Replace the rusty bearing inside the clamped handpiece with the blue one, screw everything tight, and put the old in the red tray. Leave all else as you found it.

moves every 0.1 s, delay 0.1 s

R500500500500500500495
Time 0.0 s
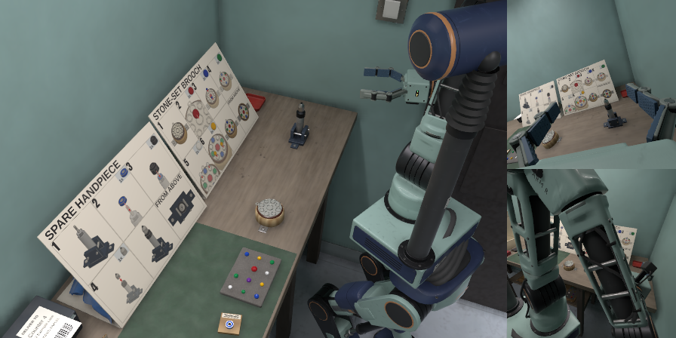C543 R577700557403507524525514596138e618624497

R498500501498500498500
R495501502496501496487
R490503503493501492500
R487505504490501488500
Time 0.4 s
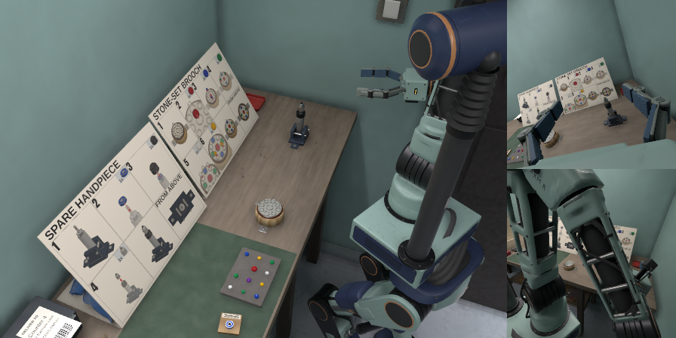C543 R575700558404512524526517595125e615624495

R489504504492501490500
R495501502496501495500
hold
R500500500500500500489
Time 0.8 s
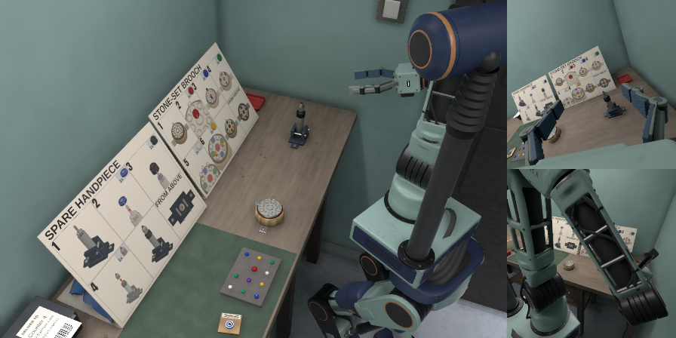C543 R572702559406525523529523593125e607623488

R494502502496501495500e485500492
R487504505490503489500
R488504504491503489500
R495501501
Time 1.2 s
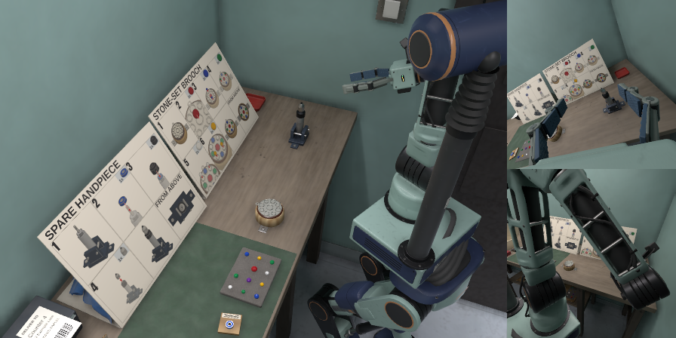C543 R568703560410537522534528590114e601623484

Re494500502
R499500500499500499490
R492502503495502494500
R485504505490503488479e472505484
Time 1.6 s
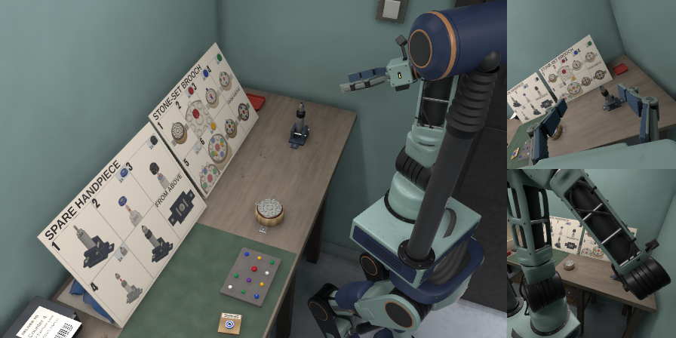C543 R567703560412541522536530589110e597623482

R482505506488505484500
R482506506488506483490e468508483
R482505506488506483500e471508486
R483506506489506483488e475508490
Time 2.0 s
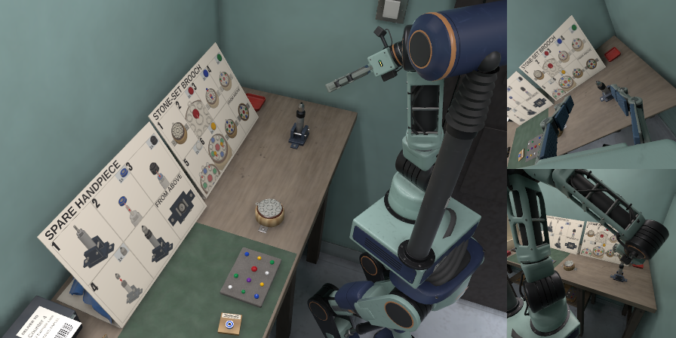C543 R560706563426564518549535580083e585626476

R483506506490506484500
R482505506492506483490
R482505506493505482500
R483505506494503482493e480508503
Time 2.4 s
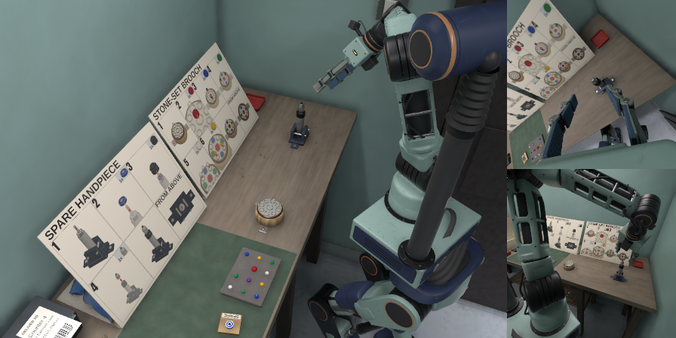C543 R552708566447584513565530570067e576629473

R483505506495502483500e477509507
R482505506496501483494e475510509
R482504506496500482500e471513512
R483504506496500482496
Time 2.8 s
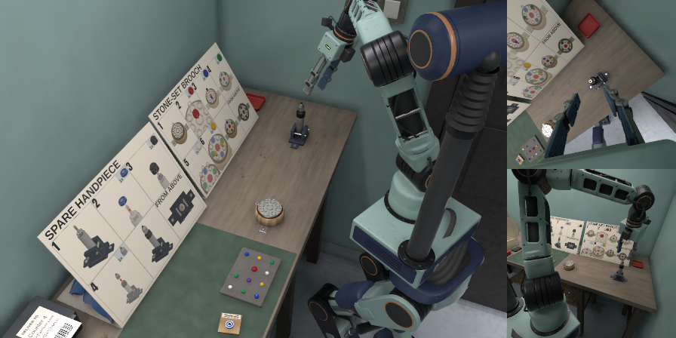C543 R545711568472596507573517567056e567632476

R484505505496500484500
R486504504497500486500
R490503504498500489500
R493502502498500493500
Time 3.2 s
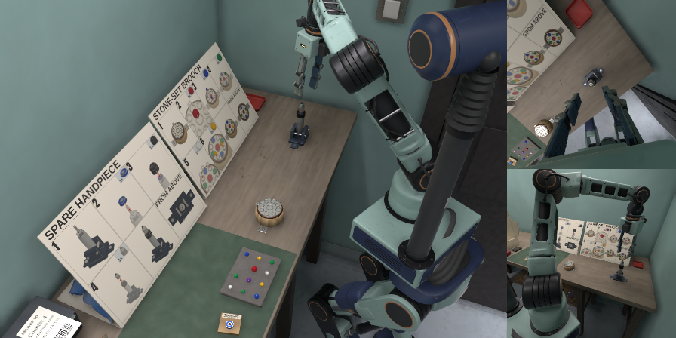C543 R539712570496600501575503566052e553640482

R497501501
R499500501500500500497
hold
hold
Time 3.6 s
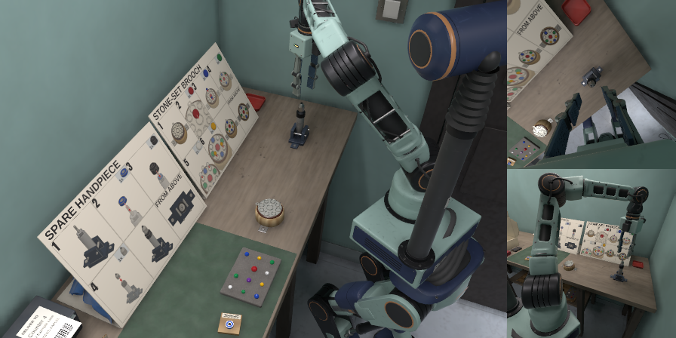C543 R538713571500600500575500566049e549643484

hold
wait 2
R500498499
R499495498501498501500
R498492497502497501500
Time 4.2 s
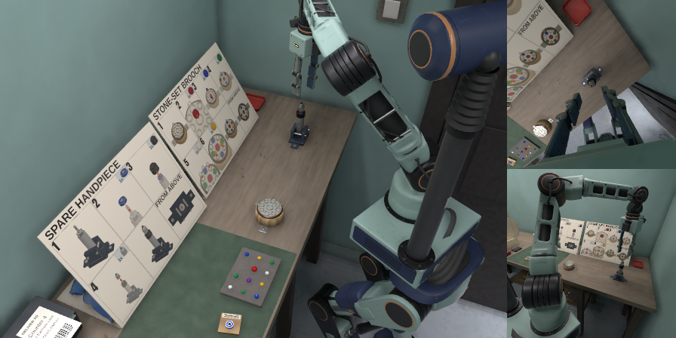C543 R537712571499600500575500566049e549643484

R498489496502496502500
R497485494502494502500
R497482493502493503500
R496480492503492504500
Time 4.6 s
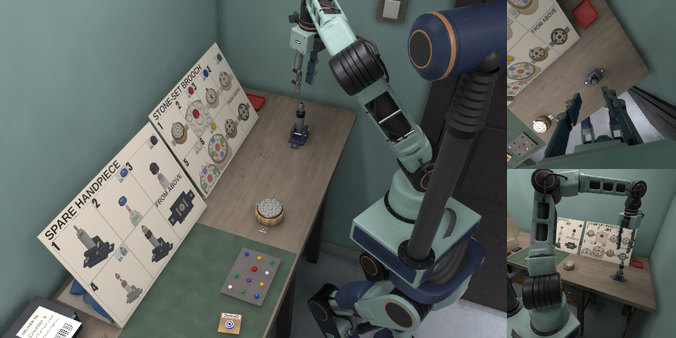C543 R536707569496600503570500572049e553640480

R497479491503491504500
R498476490503490505500
R499476490503489505500
R500476490503488506500e528486491
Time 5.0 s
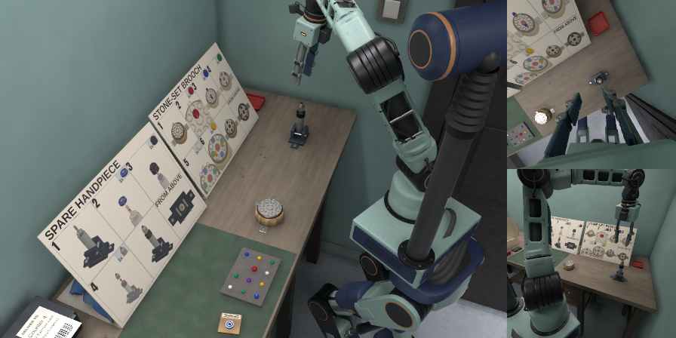C543 R535697565488599507559501581049e561636475

R501477490502488506500e531486494
R503478491502487506500e532486497
R504481492501487506500e533487499
R505484493501487506500e534488503
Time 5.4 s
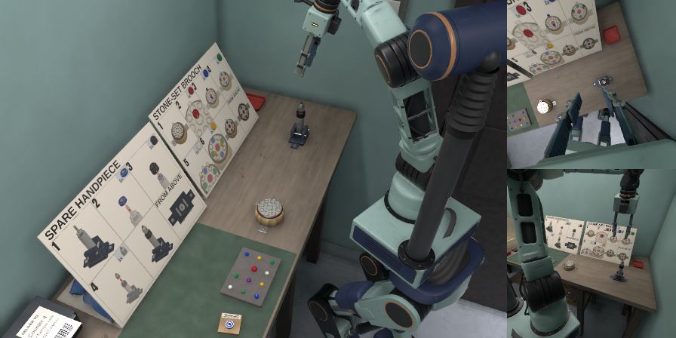C543 R536687560478597508542502591049e573630471

R506487495500489506500e533490505
R506490498499493505500e531491508
R507493501499497504500e527493509
R507495503498501503500e524495509
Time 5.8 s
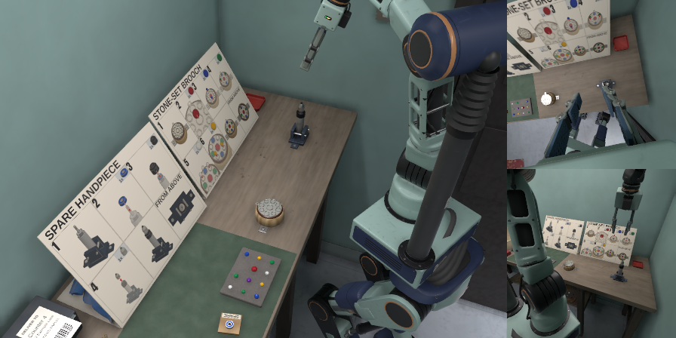C543 R538681559469595505529505596049e587625473

R506497504498504502500e522496510
R506500506497506501500e520496511
R505504506497505500500e517497513
R504507508497505499500e514498515
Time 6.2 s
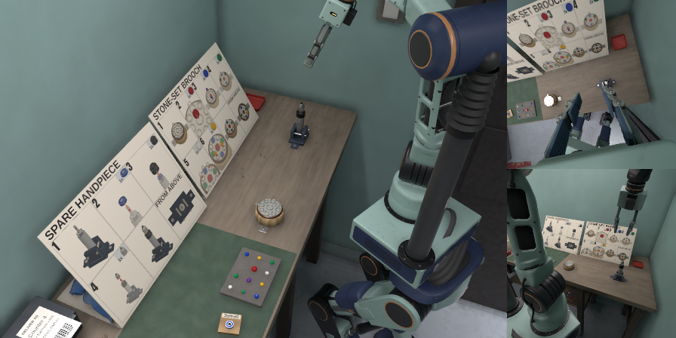C543 R541680561467594503535509593049e597623477

R502510508496505499500e512499517
R501513509496505498500e509499518
R501516509496505497500e506500518
R500517509496506497500
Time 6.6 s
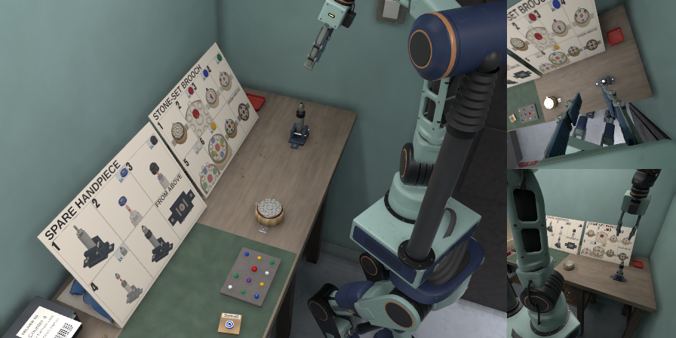C543 R542685564469595501542513590049e602623485

R498519508497505496500
R498520508498504495500
R497521507498504495500
R496521506498504495500e492502514
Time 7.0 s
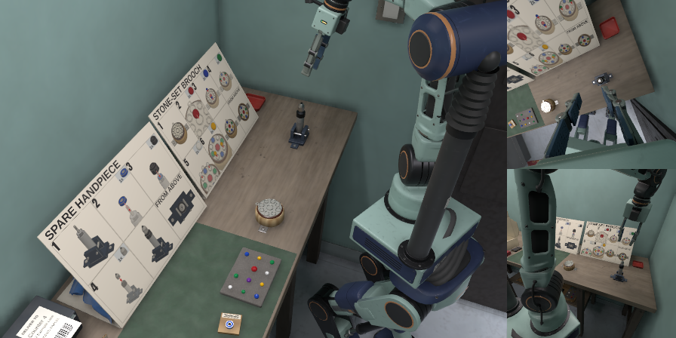C543 R541694568475597498549514586049e602623492

R496521505498504494500e488502512
R495522504499504493500e486503512
R495522505499504493500e487503511
R496519504500503493500e488503509
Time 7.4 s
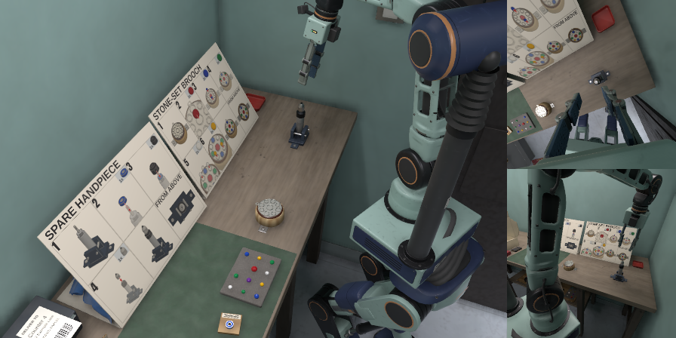C543 R540703570484599497555512583049e598624498

R496516503501502494500e489503507
R496515502501502495500e489503505
R497513502501502495500e490502504
R497511501501502495500e490502503
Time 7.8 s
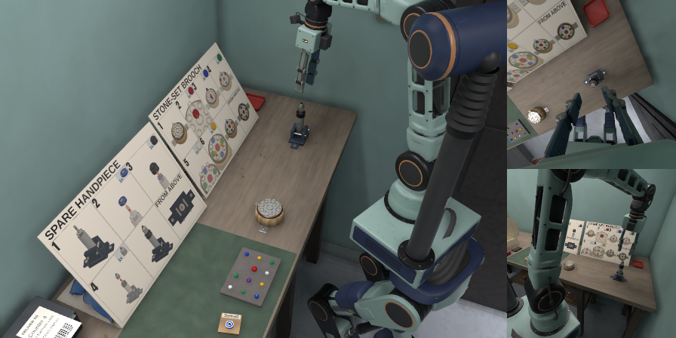C543 R538709572492600497559507581049e593626502

R497510501501502496500e491502502
R498508501501501497500e493502501
R499506501501501497500e494501501
R499505501e495501501
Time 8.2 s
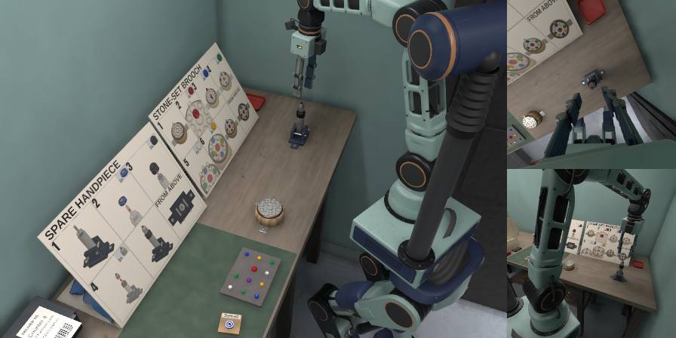C543 R537713572498600499561502579049e589627503

R499503501501500499500
R500501501501500499500
hold
hold
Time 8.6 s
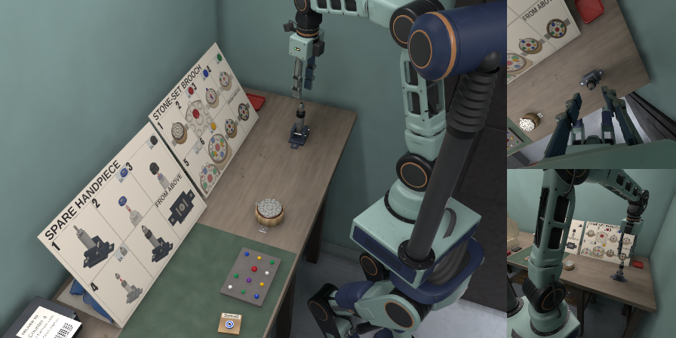C543 R537714572500600500561500579049e588627503

hold
R500505500500507500495
R500510500500513500487
R500512499500514500500e493501498
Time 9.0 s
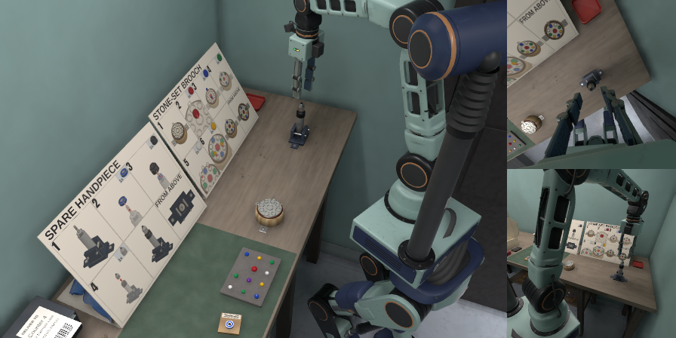C543 R537716572500600500567500575041e588627503

R500510500500512500500e485502492
R500509500500511500500e478503488
R500509500500510500500e475505486
R500509500500510500500e475506486
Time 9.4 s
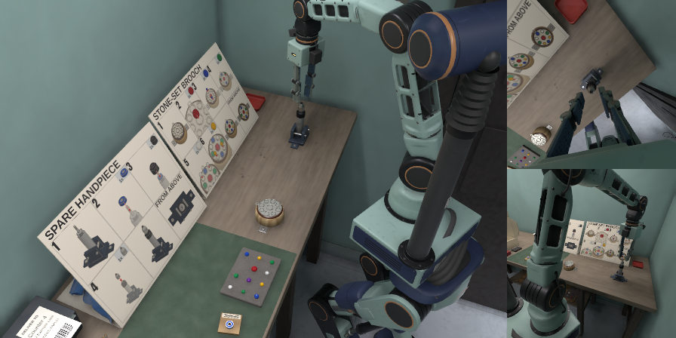C543 R537721572500600499579500561036e582628501

R500510500501510500497e476507488
R500514501501511499500e476508489
R501515501500509499500e478508492
R501514501500504500500e484507495
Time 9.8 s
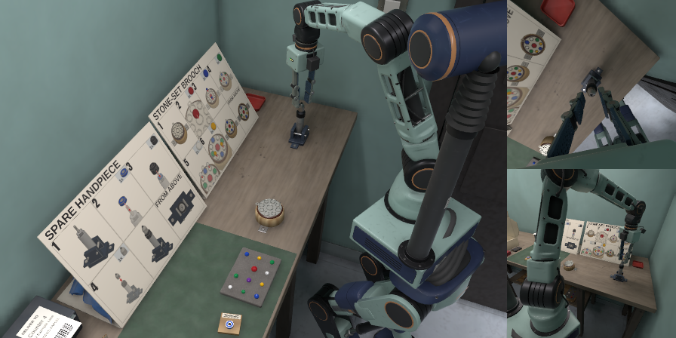C543 R537726572500600500588500548033e571631495

R501510500500501500467e491504497
Re497501499
hold
hold
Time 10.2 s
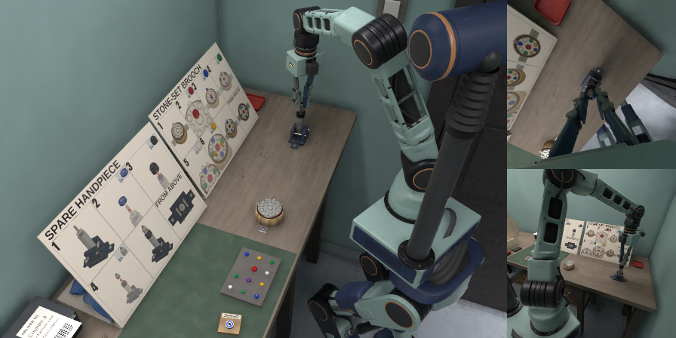C543 R537729572500600500589500546020e566633494

hold
hold
hold
hold
R500500501500488500500
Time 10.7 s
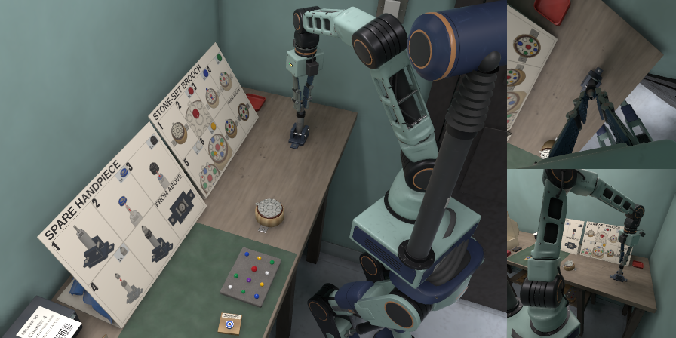C543 R537729572500600500589500546019e566633494

R500500501500474500500
R500500501500460500500
R500500501500451500500
R500500501500446500500
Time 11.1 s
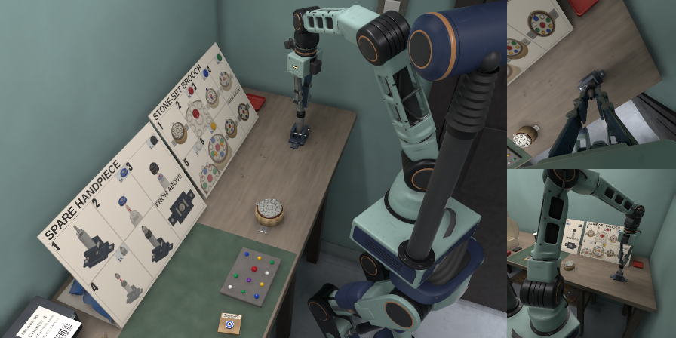C543 R537729572500600500560500580019e569632496

R500500501500445500500
R500500500500445500500
R500500500500446500500
R500500500500445500500
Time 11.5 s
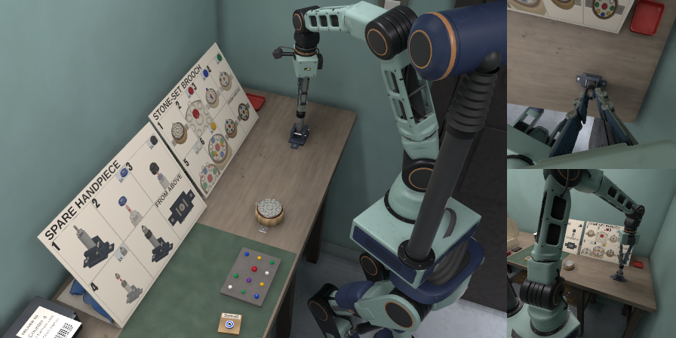C543 R537729572500600500483500599019e574630499

R500500500500446500500
R500500500500446500500
R500500500500445500500
R500500500500445500500
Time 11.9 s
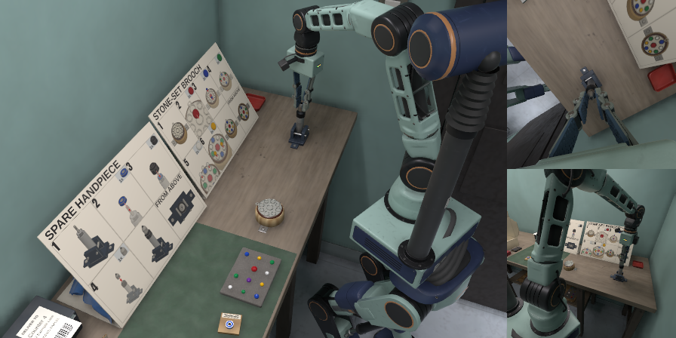C543 R537729572500600500417500555019e577629501

R500500500500446500500
R500500500500446500500e502500501
R500500500501445500500
R500500500501446499500
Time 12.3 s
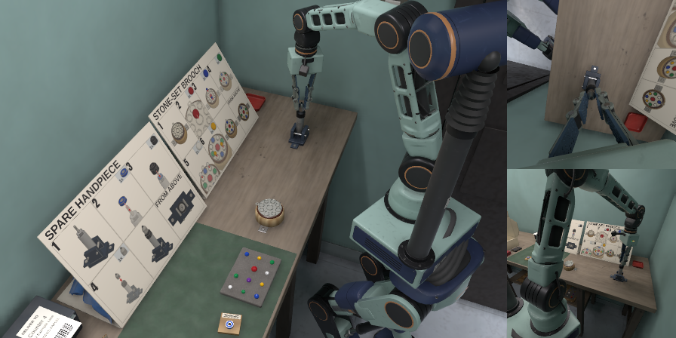C543 R537729572500600500403500477019e580629502

R500500500500446499500
R500500500500446499500
R500500500500445500500
R500500500500445500500
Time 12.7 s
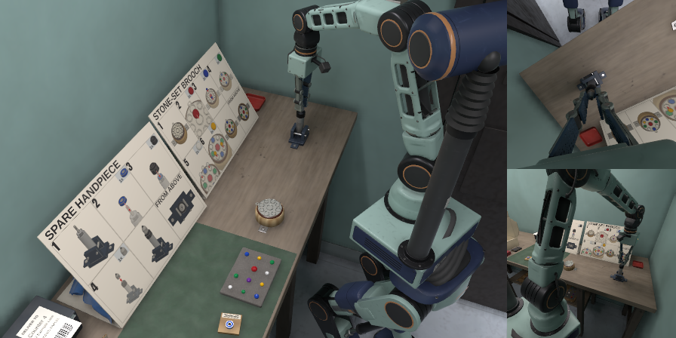C543 R537729572500600500450500413019e582629504

R500500500500446500500
R500500500500446500500
R500500500501446500500
R500500500501446500500
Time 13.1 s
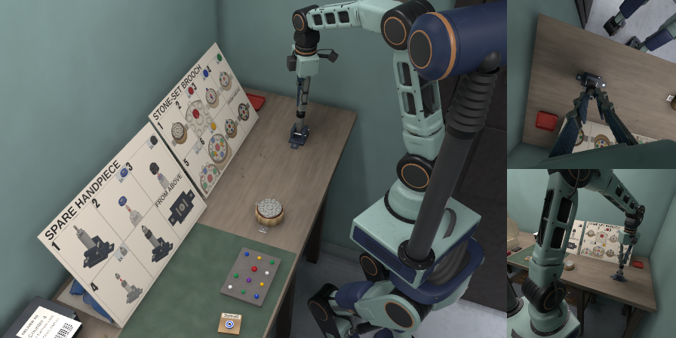C543 R537729572500600500529500404019e584628505

R500500500500446500500
R500500500500446500500
R500500500501446500500
R500500500501446500500
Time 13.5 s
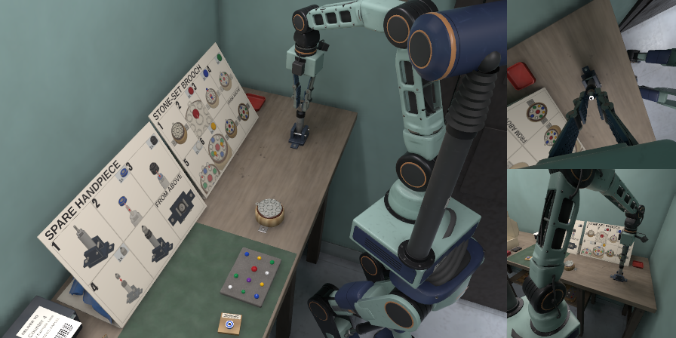C543 R537729572500600500590500456019e585628507

R500500500500446500500
R500500500500445500500
R500500500500449500500
R500501500500464500500e510500509
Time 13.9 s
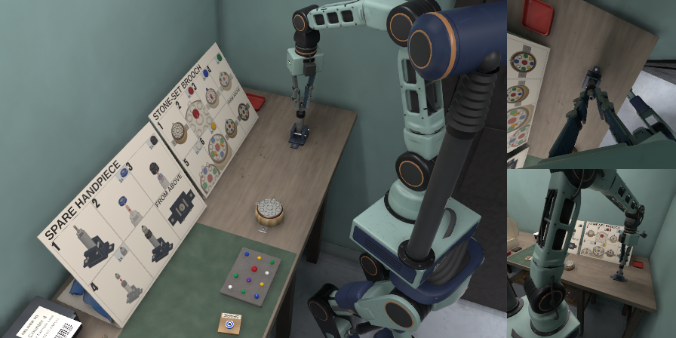C543 R537729572500600500594500535019e587628508

R500501500500480500500e518501516
R500501500500488500500e522503519
R500501500500490500500e522504519
R500500500499490501500e521505520
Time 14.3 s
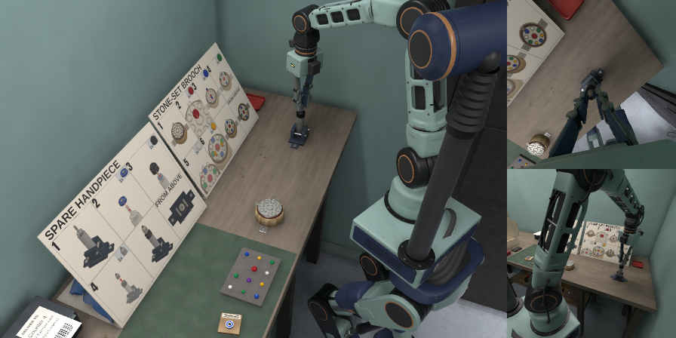C543 R537729572501600500578499562019e594629513

R500500500499493501500e514504513
hold
hold
R500500500500500500511
